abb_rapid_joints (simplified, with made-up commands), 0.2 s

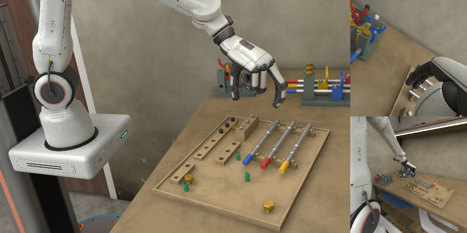R joints -24 9 113 -49 39 54, 614 181 90, -2 1 -100, 98 -21 -2, 105, tips 21 4 177, 33 129 178, 9 133 178, -14 57 93, -30 55 85. Torso joints 429. Base. Camera 798 -848 541, -36 83 -42, 93 34 -13
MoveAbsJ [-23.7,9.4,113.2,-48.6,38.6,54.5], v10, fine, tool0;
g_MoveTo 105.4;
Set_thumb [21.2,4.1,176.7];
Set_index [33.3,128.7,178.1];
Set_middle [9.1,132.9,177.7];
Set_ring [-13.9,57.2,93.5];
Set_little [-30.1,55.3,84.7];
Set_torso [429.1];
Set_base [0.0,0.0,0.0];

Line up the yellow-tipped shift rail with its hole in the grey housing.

MoveAbsJ [-20.9,10.4,111.7,-46.2,37.7,50.3], v150, fine, tool0;
g_MoveTo 84.2;
Set_thumb [21.3,17.1,176.7];
Set_index [33.3,117.7,178.1];
Set_middle [9.1,120.9,177.7];
Set_ring [-13.9,57.3,93.3];
Set_little [-29.8,55.5,84.2];
Set_base [-0.2,-0.3,0.0];
